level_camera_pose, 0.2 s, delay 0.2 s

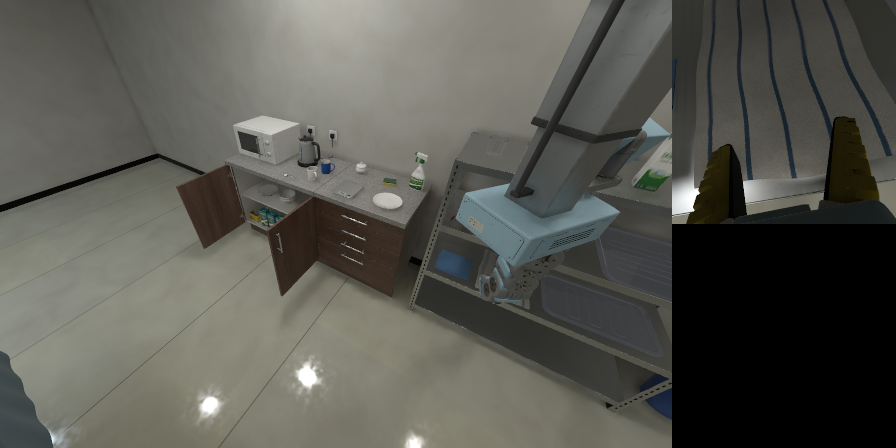R 1047 1270 959, 30 81 51, 86 0 -51, 92. Base. Camera 1816, 0 62 78, 100 0 0
R762818490530581551586500449092 B500500500

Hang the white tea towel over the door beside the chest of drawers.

R764826493530580552586500450092
